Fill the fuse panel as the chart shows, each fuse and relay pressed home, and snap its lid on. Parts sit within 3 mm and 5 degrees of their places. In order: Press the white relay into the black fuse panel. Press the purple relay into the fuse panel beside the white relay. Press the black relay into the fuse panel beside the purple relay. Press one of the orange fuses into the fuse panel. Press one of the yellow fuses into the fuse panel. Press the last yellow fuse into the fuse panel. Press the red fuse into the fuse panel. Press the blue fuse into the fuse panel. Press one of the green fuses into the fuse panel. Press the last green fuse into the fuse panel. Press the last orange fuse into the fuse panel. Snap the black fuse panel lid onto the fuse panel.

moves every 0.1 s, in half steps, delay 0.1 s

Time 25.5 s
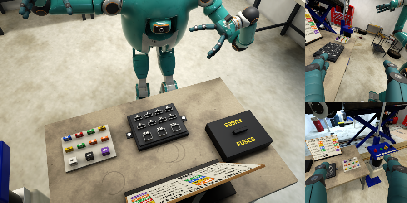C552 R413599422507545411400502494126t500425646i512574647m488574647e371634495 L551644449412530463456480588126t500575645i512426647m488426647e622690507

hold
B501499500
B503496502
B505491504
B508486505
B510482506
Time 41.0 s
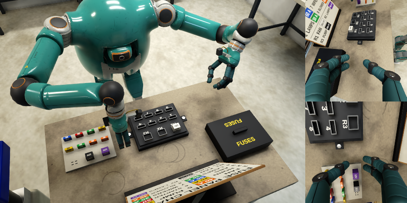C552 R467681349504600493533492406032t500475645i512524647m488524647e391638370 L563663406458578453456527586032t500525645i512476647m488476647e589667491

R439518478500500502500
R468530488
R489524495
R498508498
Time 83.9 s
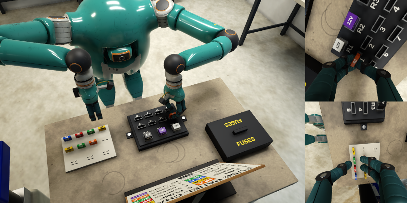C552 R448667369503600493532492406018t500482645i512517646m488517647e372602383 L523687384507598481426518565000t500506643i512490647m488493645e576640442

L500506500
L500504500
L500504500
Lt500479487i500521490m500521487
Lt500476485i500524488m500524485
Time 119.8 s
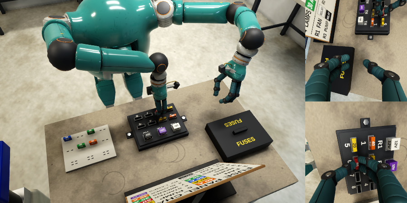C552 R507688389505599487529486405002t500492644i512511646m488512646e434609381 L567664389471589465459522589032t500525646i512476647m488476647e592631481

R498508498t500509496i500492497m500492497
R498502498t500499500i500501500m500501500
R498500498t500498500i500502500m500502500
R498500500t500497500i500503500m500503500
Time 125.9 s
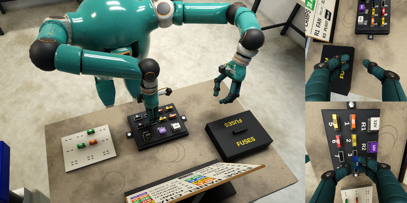C552 R499682375503599490534490406002t500492644i512511646m488511646e425606379 L567664389471589465459522589032t500525646i512476647m488476647e592631481

hold
hold
hold
R500500500496502497500
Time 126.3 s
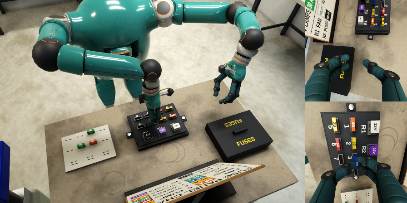C552 R500682375503599490534490406002t500492644i512510646m488511646e425607378 L567664389471589465459522589032t500525646i512476647m488476647e592631481

R498500502489504495500
R499500504487506496500
R498498502487506494500
R498500502487506496500
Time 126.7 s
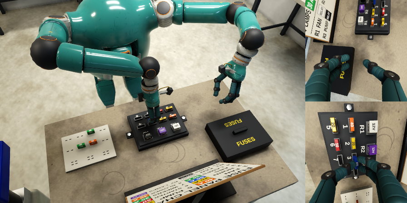C552 R500682375506598483530481406002t500492644i512510646m488511646e424604379 L567664389471589465459522589032t500525646i512476647m488476647e592631481

R498500502489506495500
hold
hold
hold
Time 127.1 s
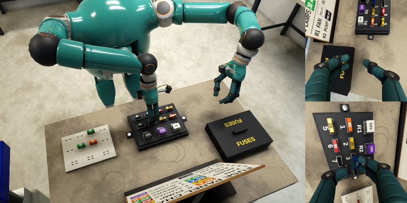C552 R499682375508597476526475407002t500492644i512510646m488511646e424603380 L567664389471589465459522589032t500525646i512476647m488476647e592631481

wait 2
R500506500498498500500
R502514500496498501500
R502516500
R500514500
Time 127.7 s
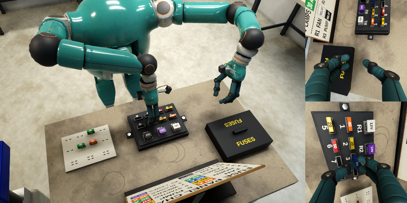C552 R500684375508596475527474407002t500492644i512510646m488511646e425604380 L567664389471589465459522589032t500525646i512476647m488476647e592631481

R500512500
R500512500t500531479i500470482
R500510500
R500512500
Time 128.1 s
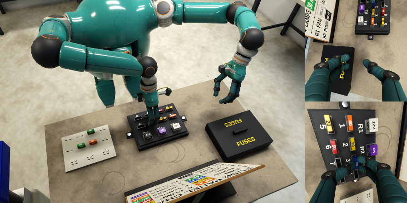C552 R500685375508596475527473408002t500492644i512510646m488511646e425604379 L567664389471589465459522589032t500525646i512476647m488476647e592631481

R500510500
hold
hold
Rt500517491i500484492m500484493
Rt500499500i500499500m500499500
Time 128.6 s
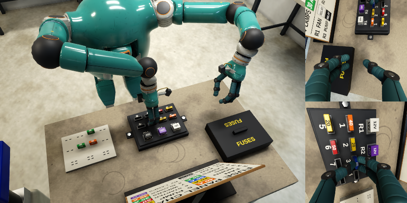C552 R500686375509596475527473408002t500492644i512510646m488511646e425605379 L567664389471589465459522589032t500525646i512476647m488476647e592631481

Rt500498500i500501500m500501500
Rt500497500i500502500m500502500
Rt500497500i500503500m500503500
Rt500494500i500505499m500505499
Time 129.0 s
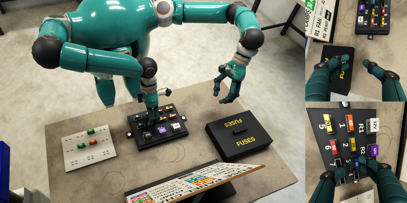C552 R500687375508596475527473408008t500489645i512513647m488514647e425605379 L567664389471589465459522589032t500525646i512476647m488476647e592631481

Rt500493501i500505500m500505500
Ri500503500m500502500
hold
Rt500499500
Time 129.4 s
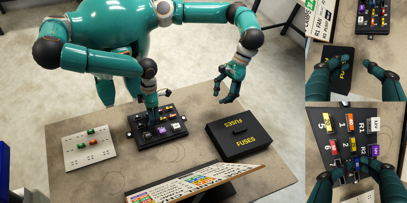C552 R500687375508596475527474408019t500482646i512517646m488518647e425605379 L567664389471589465459522589032t500525646i512476647m488476647e592631481

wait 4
R500498500502498500500
R500496498504498501500
R500496498506498503500
R500496500508498503500
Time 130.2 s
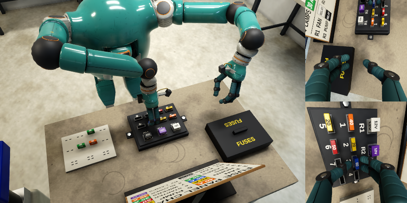C552 R500687375508597477528476407019t500482645i512517646m488518647e425606379 L567664389471589465459522589032t500525646i512476647m488476647e592631481

R500496500508498503500
R502494498506498503500
R502494498506498503500
R500496498506496503500
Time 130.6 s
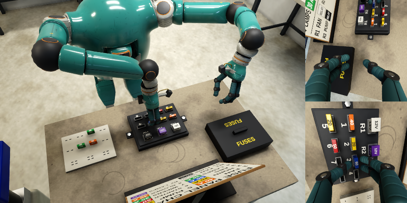C552 R500685375506598483530482406019t500482645i512517646m488518647e425607378 L567664389471589465459522589032t500525646i512476647m488476647e592631481

R500496498508496503500
R500496498508498503500
R500496498506498503500
R502494500506498503500
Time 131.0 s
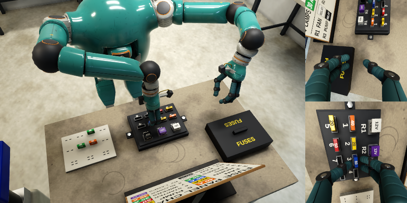C552 R499685374504599489533488406019t500481645i512517646m488518647e425608378 L567664389471589465459522589032t500525646i512476647m488476647e592631481

hold
R500498500502500500500
hold
hold
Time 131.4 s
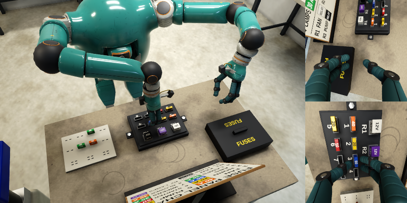C552 R500684375503600492534491406019t500481645i512517646m488518647e425608378 L567664389471589465459522589032t500525646i512476647m488476647e592631481

hold
hold
R500510498t500505500i500495500m500495500
R500516498
R500512500t500505500m500495500
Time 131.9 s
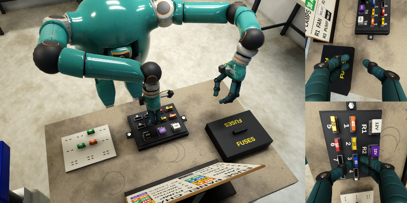C552 R500685374503600492534491406015t500484645i512515647m488516647e425609377 L567664389471589465459522589032t500525646i512476647m488476647e592631481

Rt500505500i500495500m500495500
Rt500505500i500495500m500495500
Rt500505500i500495500m500495500
R500502500t500507497i500495498m500495498
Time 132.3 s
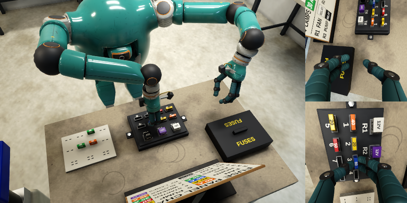C552 R500686374503600492534491406006t500488646i512511647m488511647e425610377 L567664389471589465459522589032t500525646i512476647m488476647e592631481

R500504500t500520489i500485492m500484492
R500516500t500532478i500475485m500475485e508502501
R500526500t500534476i500472484m500472484
R500530500t500532477
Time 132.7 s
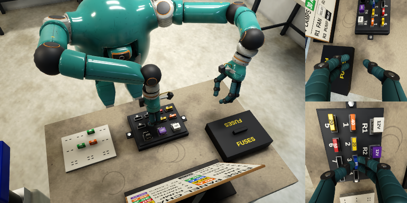C552 R500687375504600491534491406002t500491644i512510646m488510646e426610378 L567664389471589465459522589032t500525646i512476647m488476647e592632481

R500532498t500531479
R500526498t500531478i500473485
R500524498m500473485
R500516498
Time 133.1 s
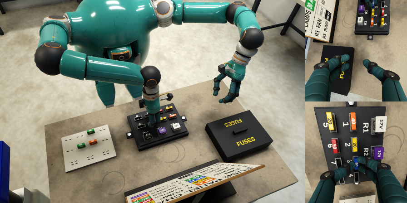C552 R500689375504600491533490406002t500491643i512510645m488510646e426610377 L567664390471589465459522589032t500525646i512476647m488476647e592632481

R500508498
R500502500
R500496500
hold
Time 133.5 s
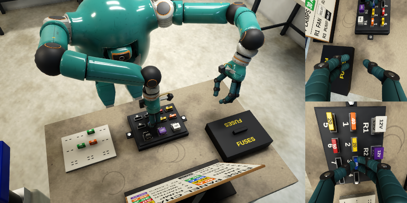C552 R500688374503600492534491406002t500491644i512510646m488510646e426610377 L567664389471589465459522589032t500525646i512476647m488476647e592632481

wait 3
R500496500
R500494500
hold
hold
R500496500t500518491i500486494m500486494
R500498500t500501500i500499500m500499500
Rt500499500i500501500m500501500
Rt500498500i500503500m500503500
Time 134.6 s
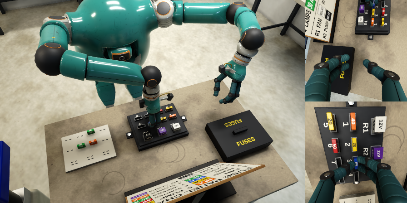C552 R500688374503600491534491406005t500489645i512511646m488511646e426610377 L567664389471589465459522589032t500525646i512476647m488476647e592632481

Rt500498499i500503499m500503499
R498494500t500502499i500499500m500499500
R490476499t500498499i500502500m500502500
R475462497i500502500m500502500
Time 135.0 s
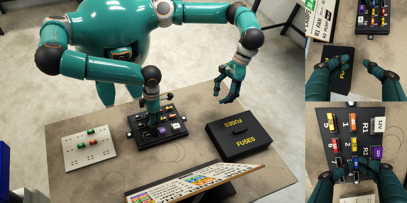C552 R499686374503600492534491406008t500488644i512513646m488513646e425609378 L567664389471589465459522589032t500525646i512476647m488476647e592632481

R443470493t500496501i500504500m500504500
R412488487t500496501e414480491
R395498485e402482494
R396500487i500502501
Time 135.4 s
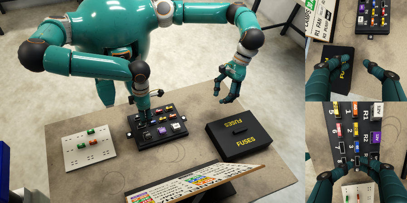C552 R485681372504600491534491406015t500484645i512516646m488516646e408604376 L567664389471589465459522589032t500525646i512476647m488476647e592631481

R396500487t500498501m500501501
R397500485m500501500
R397500485
R397502485e402502525
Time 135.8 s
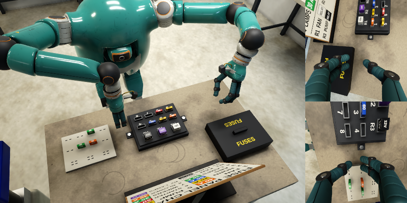C552 R462681370504600492534491406019t500481645i512517647m488517647e384605378 L567664389471589465459522589032t500525646i512476647m488476647e592632481

R397502485498500502500e403500533
R403506486
R432522491
R467536496
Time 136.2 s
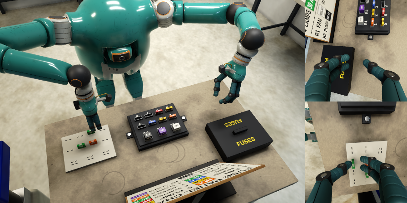C552 R440682367503600491533490406019t500481646i512517647m488517646e366607384 L567664389471589465459522589032t500525646i512476647m488476647e592632481

R490526497
R498508500500500500500
hold
hold
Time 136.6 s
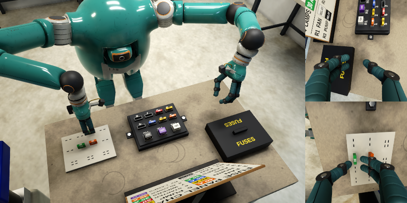C552 R438687366503600491534490406019t500481646i512517647m488517646e365608384 L567664389471589465459522589032t500525646i512476647m488476647e592632481

hold
hold
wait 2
R502502498
hold
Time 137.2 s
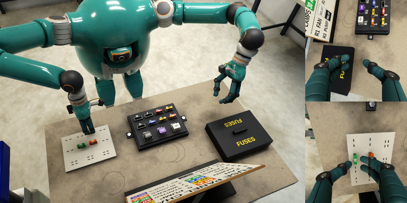C552 R438687366503600491534490406019t500481646i512517647m488517646e365608384 L567664389471589465459522589032t500525646i512476647m488476647e592632481

R500502500
hold
hold
R500510500
R500520500t500505500i500495500m500497501
